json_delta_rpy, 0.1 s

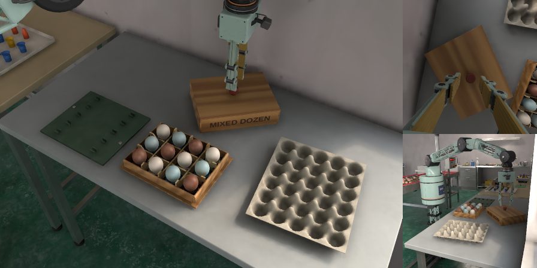R 1011 -482 119, 0 0 -100, -99 -14 0, 52. Base. Camera 128 -903 876, 59 36 -72, 53 -85 1

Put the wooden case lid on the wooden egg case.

{"arm": {"position": {"x": -0.2, "y": 0.0, "z": -5.5}}}
